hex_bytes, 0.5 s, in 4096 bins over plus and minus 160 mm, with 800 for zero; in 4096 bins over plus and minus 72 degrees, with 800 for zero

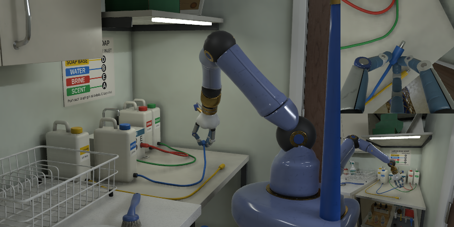R 138 411 1654, -5 92 40, 100 6 -1, 9, tips 0 -20 148, 4 7 145, -9 4 147. Camera 1389, 0 17 98, 100 1 0

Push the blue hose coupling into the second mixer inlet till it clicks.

74939B7B29686C655BFFF8008038248008008008718897FA
